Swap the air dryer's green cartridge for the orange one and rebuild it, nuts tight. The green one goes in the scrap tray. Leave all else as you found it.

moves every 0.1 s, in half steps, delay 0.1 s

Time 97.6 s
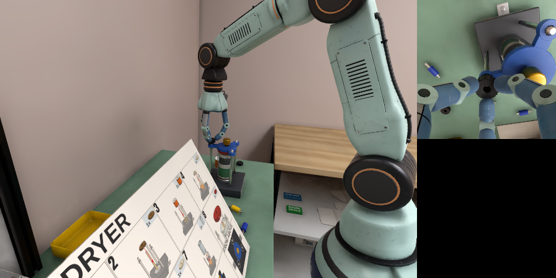C520 R506565437499600500554500416020t500482646i516509647m485509647e566473382

R500500500
R500496500500506500500t500497501
R500494500500548500500m499500500
R500496500500594500500t500499500i499500499m500499499
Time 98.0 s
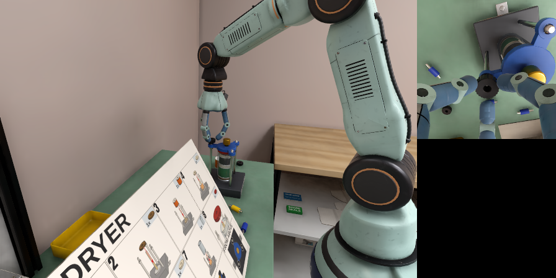C520 R506565437499600500541500409028t500479647i520511647m481512647e566473381

R500500500500614500500m501499499
R500500500500616500500
R500500500500618500500
R500500500500618500500m500499500
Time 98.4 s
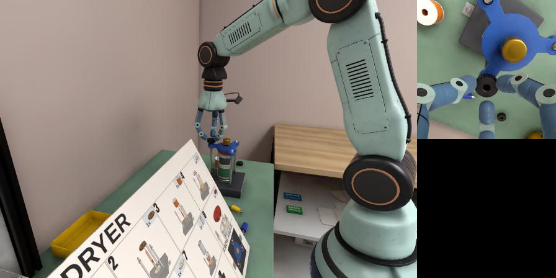C520 R506564437499600500466500406026t500479647i518510646m482511647e566473381

R500500500500618500500
R500500500500618500500
R500500500500618500500
R500500500500620500500
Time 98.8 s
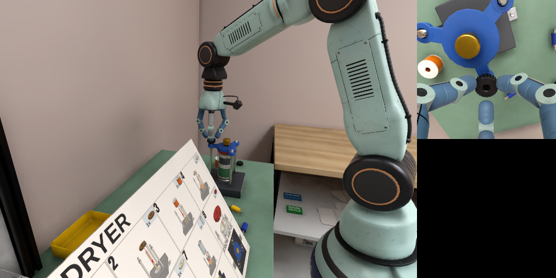C520 R506564437499600500406500467026t500479646i518510646m482510647e567473381

R500502500498618501500
R500502500498616501500
R500500500500618500500
R500498500500618500500
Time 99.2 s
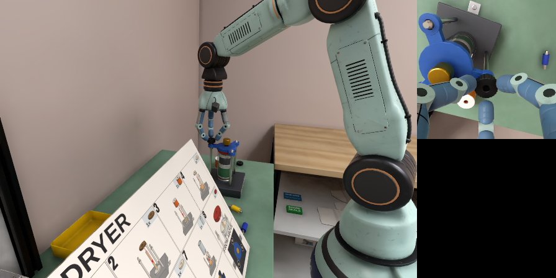C520 R506565437499600500422500562026t500479646i518510646m482510647e566473381

R500500500500618500500
R501500502500620500500t500501500m501500500
R500500500500618500500t500507497i492495496m509495496
R500500500500620500500t500503500i497499500m502499500
